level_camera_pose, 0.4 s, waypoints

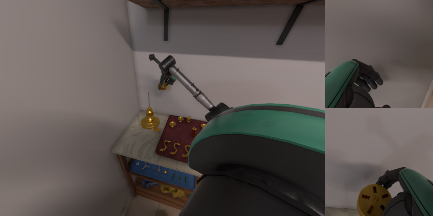R 9 288 672, -31 92 26, 55 -5 84, 60, tips 17 10 125, 24 86 125, 6 85 125, -10 43 56, -22 42 51. L -346 615 -74, -1 100 -6, 68 -3 -73, 39, tips 15 -20 124, 21 -74 125, 4 -74 126, -12 -75 122, -28 -76 109. Base. Head -46 34. Camera 602, 1 57 82, 100 -1 0
R502572418469592526555495584060t500500500i500500500m500500500r500500500l500500500 L414654232499600494568497427039t500500500i500500500m500500500r500500500l500500500 B500500500 E500500

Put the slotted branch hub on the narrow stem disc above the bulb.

R495569420470594518550499586045t504540490i499479497m500480495l501499501 L413654231499600495568497427039m500499499 E504500
